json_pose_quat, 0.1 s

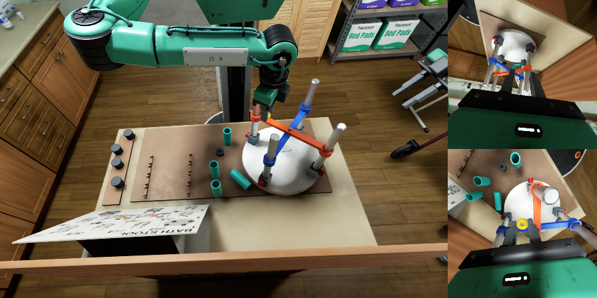R 491 29 280, -1 0 -100, -80 60 1, 23. L 515 398 314, 8 -63 -77, 99 13 0, 32. Base. Camera 916 -107 766, -54 0 -84, 8 100 -5
{"right": {"position": [0.491, 0.029, 0.280], "rotation": [0.005, 0.445, -0.896, -0.001], "gripper": 0.023}, "left": {"position": [0.515, 0.398, 0.314], "rotation": [0.253, 0.622, 0.707, -0.222], "gripper": 0.032}, "base": [0.000, 0.000, 0.000]}

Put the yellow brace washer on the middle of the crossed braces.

{"right": {"position": [0.496, 0.087, 0.275], "rotation": [0.002, 0.437, -0.899, -0.004], "gripper": 0.019}}
